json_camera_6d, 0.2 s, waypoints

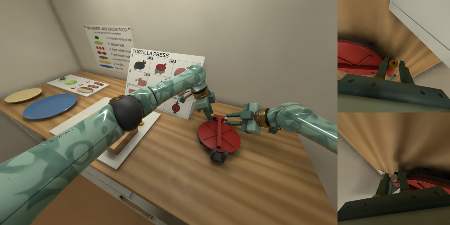R 276 31 535, -47 8 88, -27 94 -23, 24. L 197 11 553, 48 71 52, 33 -69 64, 30. Base. Head 11 40. Camera 405, 0 -77 -64
{"right": {"position": [0.276, 0.031, 0.535], "rotation": [0.839, 0.343, 0.422, -0.265, 0.935, -0.233], "gripper": 0.024}, "left": {"position": [0.197, 0.011, 0.553], "rotation": [-0.814, 0.139, 0.563, 0.325, -0.694, 0.642], "gripper": 0.030}, "base": [0.000, 0.000, 0.000], "head": [0.192, 0.690]}

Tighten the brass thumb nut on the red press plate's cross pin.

{"right": {"position": [0.277, 0.031, 0.536], "rotation": [0.806, 0.455, 0.379, -0.299, 0.865, -0.402], "gripper": 0.002}, "left": {"position": [0.196, 0.011, 0.553], "rotation": [-0.798, 0.095, 0.595, 0.319, -0.771, 0.551], "gripper": 0.001}, "base": [0.000, 0.000, -0.001], "head": [0.190, 0.691]}
